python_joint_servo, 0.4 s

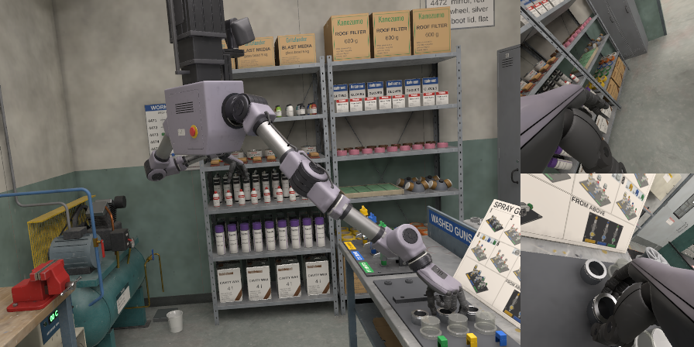R joints -10 49 34 31 -23 62, 156 -839 27, -1 0 -100, 17 -98 -1, 42, tips 15 16 124, 23 75 125, 5 73 125, -11 40 66, -27 38 60. L joints -15 48 137 28 -76 34, 401 362 283, 0 0 -100, -100 0 0, 96, tips 15 12 123, 26 -105 124, 5 -106 125, -16 -106 122, -40 -102 103. Torso joints 654. Base. Camera -892 -1358 583, 64 76 -13, 76 -65 -8
right.servo_j([-0.173, 0.861, 0.593, 0.541, -0.403, 1.076])
right.gripper.move(0.042)
right.move_thumb(0.015, 0.016, 0.124)
right.move_index(0.023, 0.075, 0.125)
right.move_middle(0.005, 0.073, 0.125)
right.move_ring(-0.011, 0.040, 0.066)
right.move_little(-0.027, 0.038, 0.060)
left.servo_j([-0.269, 0.831, 2.393, 0.482, -1.330, 0.591])
left.gripper.move(0.096)
left.move_thumb(0.015, 0.012, 0.123)
left.move_index(0.026, -0.105, 0.124)
left.move_middle(0.005, -0.106, 0.125)
left.move_ring(-0.016, -0.106, 0.122)
left.move_little(-0.040, -0.102, 0.103)
torso.move(0.654)
base.move(0.000, 0.000, 0.000)

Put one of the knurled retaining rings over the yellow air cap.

right.servo_j([-0.210, 0.870, 0.633, 0.527, -0.407, 1.123])
right.gripper.move(0.023)
right.move_thumb(0.017, 0.047, 0.116)
right.move_index(0.022, 0.059, 0.122)
right.move_middle(0.005, 0.059, 0.120)
right.move_ring(-0.011, 0.040, 0.062)
right.move_little(-0.027, 0.038, 0.056)
